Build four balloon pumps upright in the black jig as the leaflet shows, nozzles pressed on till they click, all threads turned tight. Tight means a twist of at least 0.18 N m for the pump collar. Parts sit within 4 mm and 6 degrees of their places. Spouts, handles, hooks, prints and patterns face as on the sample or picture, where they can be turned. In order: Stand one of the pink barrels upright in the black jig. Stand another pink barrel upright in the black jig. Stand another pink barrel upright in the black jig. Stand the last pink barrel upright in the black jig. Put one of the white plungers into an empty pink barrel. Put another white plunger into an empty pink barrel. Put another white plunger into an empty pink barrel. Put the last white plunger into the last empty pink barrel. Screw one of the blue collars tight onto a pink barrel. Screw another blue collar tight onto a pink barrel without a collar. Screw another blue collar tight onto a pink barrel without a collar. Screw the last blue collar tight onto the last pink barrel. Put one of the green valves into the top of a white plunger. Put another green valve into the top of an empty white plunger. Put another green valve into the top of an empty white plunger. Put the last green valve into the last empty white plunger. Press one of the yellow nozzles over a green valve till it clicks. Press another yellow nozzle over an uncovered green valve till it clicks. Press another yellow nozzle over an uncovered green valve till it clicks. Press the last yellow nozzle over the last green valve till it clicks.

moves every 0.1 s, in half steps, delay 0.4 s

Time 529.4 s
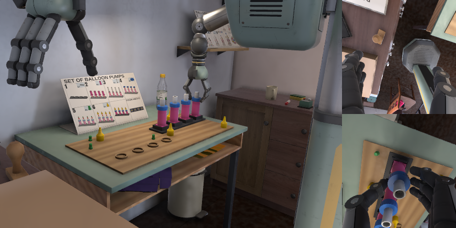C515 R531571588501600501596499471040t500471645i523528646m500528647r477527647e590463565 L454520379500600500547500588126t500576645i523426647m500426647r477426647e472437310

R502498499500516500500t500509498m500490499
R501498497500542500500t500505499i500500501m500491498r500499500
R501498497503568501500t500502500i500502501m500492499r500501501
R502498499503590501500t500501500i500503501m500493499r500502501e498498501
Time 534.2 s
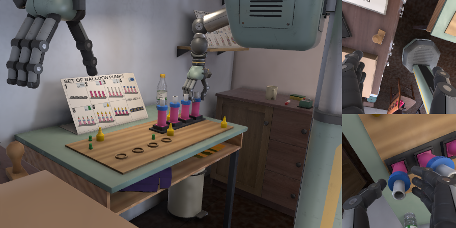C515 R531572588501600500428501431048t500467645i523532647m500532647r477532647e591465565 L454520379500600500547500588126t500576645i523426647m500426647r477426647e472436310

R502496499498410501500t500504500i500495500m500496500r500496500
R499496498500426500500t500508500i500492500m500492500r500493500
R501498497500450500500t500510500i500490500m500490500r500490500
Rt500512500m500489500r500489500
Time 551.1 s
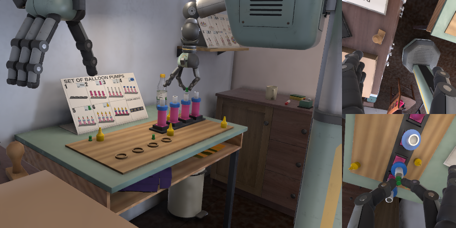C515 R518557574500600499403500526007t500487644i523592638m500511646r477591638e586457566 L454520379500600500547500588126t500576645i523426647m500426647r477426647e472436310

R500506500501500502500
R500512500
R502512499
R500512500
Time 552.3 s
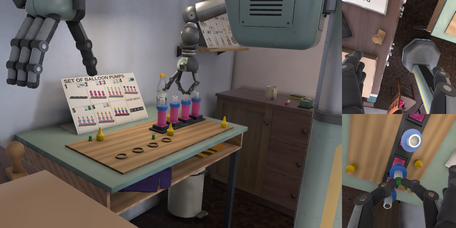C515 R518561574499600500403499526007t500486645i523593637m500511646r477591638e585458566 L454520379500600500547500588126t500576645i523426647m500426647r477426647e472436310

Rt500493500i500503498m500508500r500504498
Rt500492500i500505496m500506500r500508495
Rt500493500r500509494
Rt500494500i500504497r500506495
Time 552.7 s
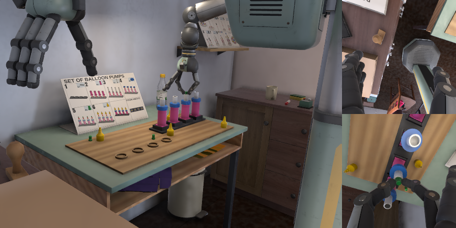C515 R518561574499600500403499526010t500485645i523593637m500513646r477591638e585459566 L454520379500600500547500588126t500576645i523426647m500426647r477426647e472436310

Ri500504497r500504497
Rt500500501i500504497r500503497
Rt500503500i500504496
Ri500504496
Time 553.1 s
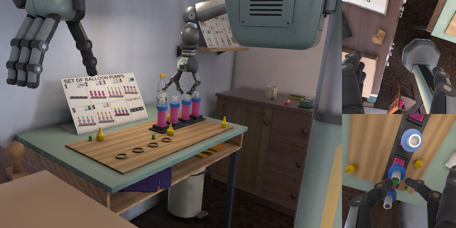C515 R518561574499600500403499526023t500478644i523595636m500519646r477599632e585459566 L454520379500600500547500588126t500576645i523426647m500426647r477426647e472436310

Rt500503500i500504496
hold
R502498499500498500500
R502492499
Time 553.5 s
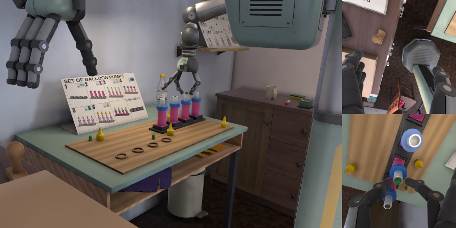C515 R518561574499600500403499526024t500477645i523599632m500519646r477602630e585459566 L454520379500600500547500588126t500576645i523426647m500426647r477426647e472436310

R501480502
R502466508501498502500
R504458522500492500500
R505460542500484500500
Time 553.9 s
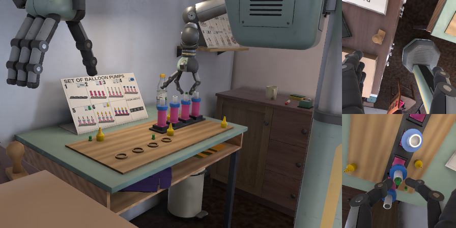C515 R518561574499600500403499525022t500479645i523602629m500519646r477602629e585459566 L454520379500600500547500588126t500576645i523426647m500426647r477426647e472436310

R505480564502478499500
R508504579502474499500e476494501
R507526581502472499500e465498502
R506542575502474499500
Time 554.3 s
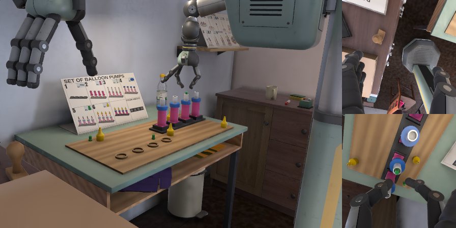C515 R518554578499600500402499521022t500480645i523603629m500519646r477602629e586457566 L454520379500600500547500588126t500576645i523426647m500426647r477426647e472436310

R508560561502480499500
R507572546500484500500
R504582527501490502500
R503582514503494501500
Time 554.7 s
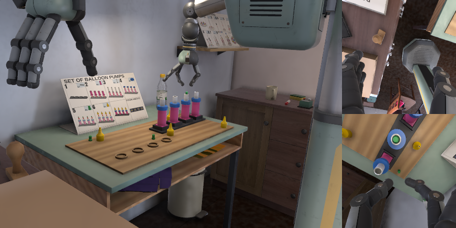C515 R519557595499600500400499501022t500480645i523603629m500519646r477602629e582456566 L454520379500600500547500588126t500576645i523426647m500426647r477426647e472436310

R502570504
R502556499
R502538499
R501522497
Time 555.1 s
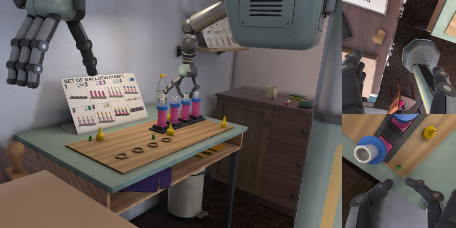C515 R520574603500600499400500491022t500480645i523603629m500519646r477602629e573463565 L454520379500600500547500588126t500576645i523426647m500426647r477426647e472437309

R501508497
hold
hold
R499504498
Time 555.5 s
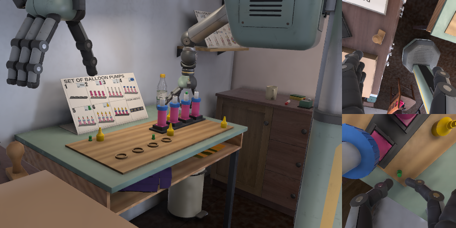C515 R520586604500600500400500490022t500480645i523603629m500519646r477602629e568470564 L454520379500600500547500588126t500576645i523426647m500426647r477426647e472437309

R497514499t500501500m500499500
R499520498t500505500m500496500
R501520497
R502516499m500496500e485510496
R501512497t500505500m500496500e485504496
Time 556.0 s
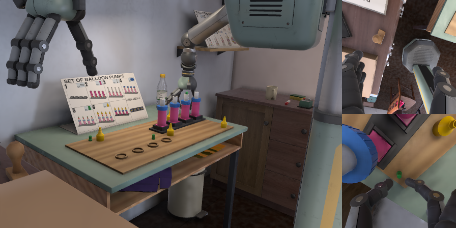C515 R520587604499600500400499490022t500480645i523603629m500519646r477602629e567471564 L454520379500600500547500588126t500576645i523426647m500426647r477426647e472437309

Rm500496500
Rt500504500m500496500
R502498499t500502499i500499502m500496499r500499501
Rt500503499i500496503m500495498r500495504
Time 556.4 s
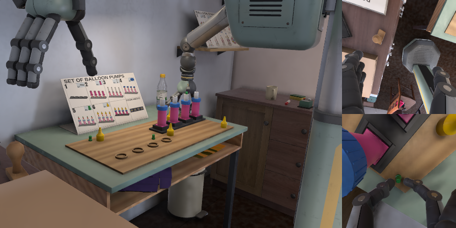C515 R519591604500600500400500490014t500484645i523603629m500516646r477602629e565474563 L454520379500600500547500588126t500576645i523426647m500426647r477426647e472436310

Rt500503499i500494505m500495498r500494505
Rr500494505
Rr500495504
Ri500502498r500494504
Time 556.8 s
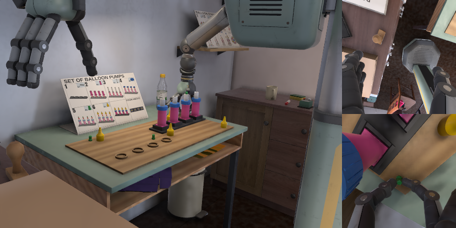C515 R519592604500600500400500490008t500487645i523603629m500512647r477602629e564474563 L454520379500600500547500588126t500576645i523426647m500426647r477426647e472436310

R502496499
R502482499
R502464499
R503438496498502501500
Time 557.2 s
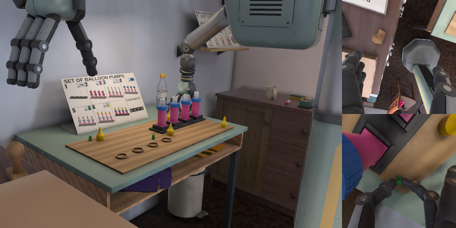C515 R519592604500600500400500490007t500487645i523593637m500512646r477596635e564474563 L454520379500600500547500588126t500576645i523426647m500426647r477426647e472436310

R505416493
R508404489500504500500
R513398482500508500500
R520402472499514498500
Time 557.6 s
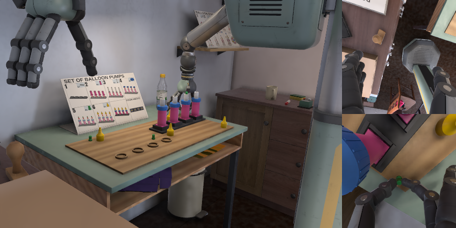C515 R520589604500600500400500490007t500487645i523592638m500512646r477591637e566471564 L454520379500600500547500588126t500576645i523426647m500426647r477426647e472436310

R524408463499518498500
R531428455499522498500e558476496
R536448451498524501500e559484493
R529484459498520501500
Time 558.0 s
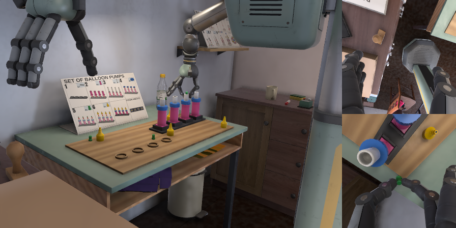C515 R521569602499600500400499494007t500487645i523592638m500512646r477591637e577461566 L454520379500600500547500588126t500576645i523426647m500426647r477426647e472436310

R521510470499514498500
R512524483
R504520494
R504510498
